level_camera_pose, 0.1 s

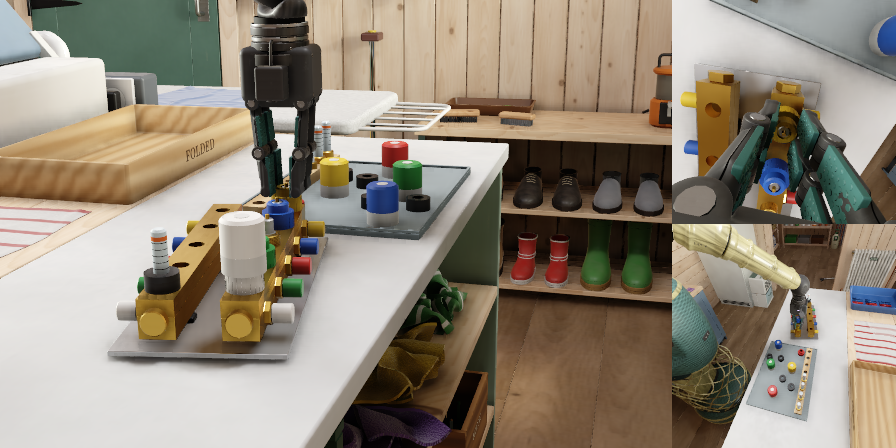R -62 258 1065, 0 100 -1, 97 -1 -23, 20. Camera 350, -1 28 96, 100 2 0
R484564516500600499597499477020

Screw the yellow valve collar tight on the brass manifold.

R484564517501600500598499478035
